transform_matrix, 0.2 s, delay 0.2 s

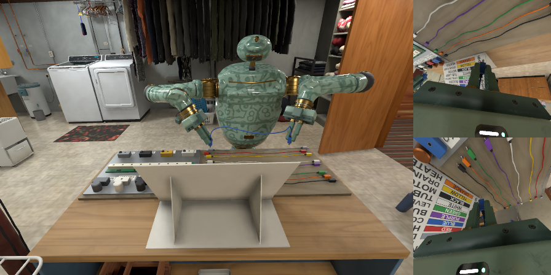R 528 -242 189, 23 53 -82, -92 38 -1, 12. L 525 87 190, 43 -39 -82, 67 74 0, 12. Base. Camera 1226 -232 537, -90 -2 -43, -1 100 -3
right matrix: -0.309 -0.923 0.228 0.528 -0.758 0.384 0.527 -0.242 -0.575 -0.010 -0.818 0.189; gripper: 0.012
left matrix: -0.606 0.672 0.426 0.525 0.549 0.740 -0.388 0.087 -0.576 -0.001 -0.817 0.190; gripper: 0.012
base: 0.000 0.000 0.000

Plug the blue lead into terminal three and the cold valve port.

right matrix: -0.309 -0.923 0.228 0.528 -0.758 0.384 0.528 -0.242 -0.575 -0.010 -0.818 0.188; gripper: 0.000
left gripper: 0.000
